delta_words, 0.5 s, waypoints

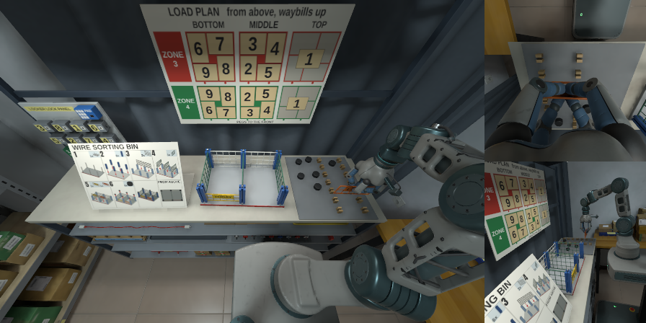R 463 565 343, 0 100 0, -71 0 71, 4, tips 0 -11 155, 11 0 156, 0 12 156, -12 0 156. Base. Camera 1552, 0 76 65, 100 0 0

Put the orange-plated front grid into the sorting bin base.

R left 115 up 51 near 26 cw 1 close 4t500516491i475500483m500475483r526500483
